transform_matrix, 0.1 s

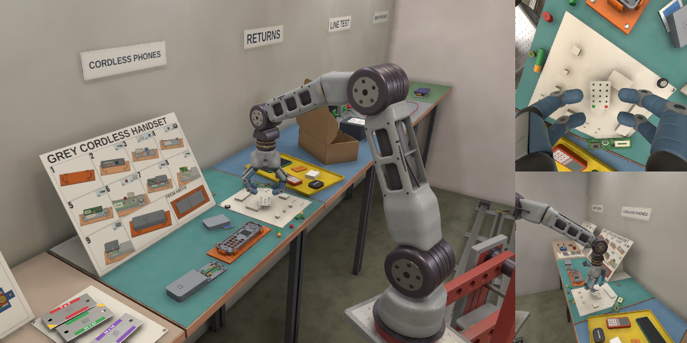R 448 -503 853, 1 2 -100, 87 -50 0, 44, tips 18 -30 131, 18 30 130, -18 30 130, -18 -30 131. Base. Camera 1078 524 1467, -46 -79 -41, -87 50 2
matrix: 0.497 0.867 0.006 0.448 0.867 -0.497 0.017 -0.503 0.018 -0.004 -1.000 0.853; gripper: 0.044; thumb: 0.018 -0.030 0.131; index: 0.018 0.030 0.130; middle: -0.018 0.030 0.130; ring: -0.018 -0.030 0.131
base: 0.000 0.000 0.000

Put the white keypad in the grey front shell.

matrix: 0.533 0.846 0.007 0.445 0.846 -0.533 0.020 -0.505 0.020 -0.005 -1.000 0.843; middle: -0.018 0.031 0.131
